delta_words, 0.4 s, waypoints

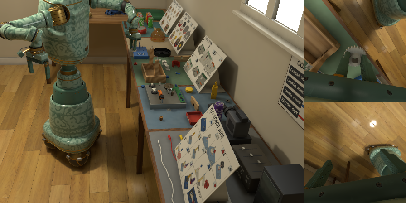R -554 734 1523, 1 100 1, -87 0 50, 110. L -95 817 2205, 0 100 1, -74 -1 67, 25. Base. Camera 982, 3 50 87, 100 -6 0

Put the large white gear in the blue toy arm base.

R right 0 L right 15 down 4 away 155 ccw 21 close 6 B500500500
